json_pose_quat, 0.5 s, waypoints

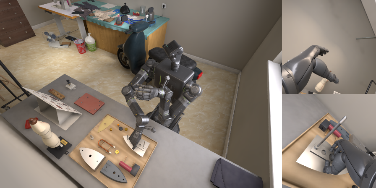R 568 106 31, 0 0 -100, 97 23 0, 21, tips 17 22 107, 17 70 108, 7 45 63, -10 42 56, -22 42 51. L 464 5 507, 53 -83 16, -69 -54 -49, 96, tips 15 12 123, 21 -106 124, 4 -106 125, -13 -107 122, -28 -104 102. Base. Camera 889 399 1088, -51 -44 -74, -67 74 3
{"right": {"position": [0.568, 0.106, 0.031], "rotation": [0.000, 0.622, 0.783, -0.002], "gripper": 0.021, "thumb": [0.017, 0.022, 0.107], "index": [0.017, 0.070, 0.108], "middle": [0.007, 0.045, 0.063], "ring": [-0.010, 0.042, 0.056], "little": [-0.022, 0.042, 0.051]}, "left": {"position": [0.464, 0.005, 0.507], "rotation": [0.183, 0.471, -0.445, 0.739], "gripper": 0.096, "thumb": [0.015, 0.012, 0.123], "index": [0.021, -0.106, 0.124], "middle": [0.004, -0.106, 0.125], "ring": [-0.013, -0.107, 0.122], "little": [-0.028, -0.104, 0.102]}, "base": [0.000, 0.000, 0.000]}

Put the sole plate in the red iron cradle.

{"right": {"position": [0.571, -0.093, 0.050], "rotation": [0.001, 0.629, 0.778, 0.003], "gripper": 0.005, "thumb": [0.018, 0.037, 0.102], "index": [0.019, 0.056, 0.102], "ring": [-0.011, 0.042, 0.056], "little": [-0.021, 0.042, 0.050]}, "left": {"position": [0.462, 0.002, 0.508], "rotation": [0.182, 0.471, -0.446, 0.739]}}
